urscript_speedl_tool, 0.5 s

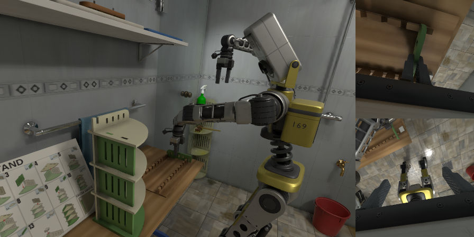R 257 81 1074, 0 100 0, 61 0 79, 110. L 36 552 1090, 1 100 0, 42 -1 91, 7. Base. Camera 602, 2 28 96, 100 -8 0

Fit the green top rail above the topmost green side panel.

speedl(in_tool([0.000, 0.000, 0.000, 0.00, 0.00, 0.00]), a=5) # right
rq_move(0) # right
speedl(in_tool([0.000, -0.018, -0.105, 0.07, 0.03, -0.09]), a=5) # left
rq_move(255) # left
set_base([0.000, 0.000, 0.000])
